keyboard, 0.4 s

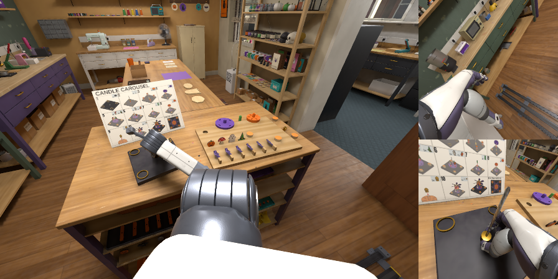R -255 529 588, -38 92 13, 26 -3 96, 12, tips 16 28 124, 16 64 125, 6 45 63, -10 42 56, -22 42 51. L -549 330 -313, 0 100 0, 99 0 -16, 96, tips 15 12 123, 21 -106 124, 4 -106 125, -13 -107 122, -28 -104 102. Base. Head -81 37. Camera 577, 0 61 80, 100 0 0

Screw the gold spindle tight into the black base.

R> d1 s1 e28 x12
